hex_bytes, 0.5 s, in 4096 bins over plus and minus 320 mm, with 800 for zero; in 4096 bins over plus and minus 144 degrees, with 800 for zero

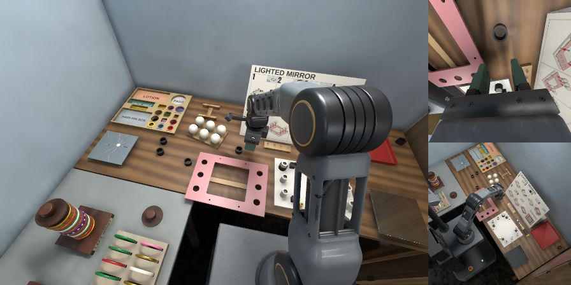R 144 594 457, 0 100 -1, 28 1 96, 42. Base. Head 11 52. Camera 1463, 0 79 61, 100 0 0

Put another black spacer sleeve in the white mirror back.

8D782E8B88008008008E4800800800800800
